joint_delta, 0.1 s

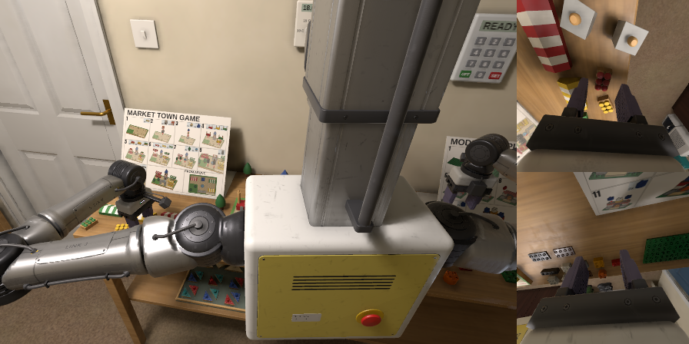R joints 98 103 -85 134 98 -101 42, 273 -468 148, 0 0 -100, -19 -98 0, 51. L joints 116 103 -118 129 -96 91 93, 297 481 53, 0 0 -100, -91 42 0, 45. Torso joints 423. Base. Camera -351 141 676, 83 -3 -56, -2 -100 1

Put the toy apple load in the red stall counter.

L495499495499494492501500 B500500500
